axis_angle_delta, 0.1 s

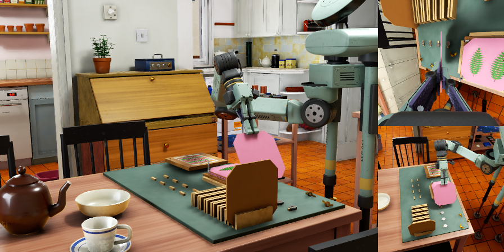R 552 225 945, -20 51 -84, 33 -77 -54, 1. Base. Camera 946 1600 1199, -14 -98 -16, -99 15 -2

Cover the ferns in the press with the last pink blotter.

position: 1.9 -5.9 -1.5; rotation: 0.92 0.40 0.02 13.0; gripper: 0.0
base: 0.0 0.0 0.0
